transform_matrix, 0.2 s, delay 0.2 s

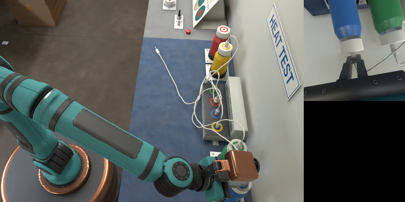R 799 -101 196, 89 21 -40, -23 97 0, 12. Camera 581 -337 906, -9 55 -83, 99 15 -1
matrix: -0.389 -0.228 0.893 0.799 -0.088 0.974 0.210 -0.101 -0.917 0.003 -0.399 0.196; gripper: 0.012

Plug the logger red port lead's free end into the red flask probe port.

matrix: -0.389 -0.228 0.893 0.799 -0.087 0.974 0.211 -0.100 -0.917 0.005 -0.398 0.196; gripper: 0.029
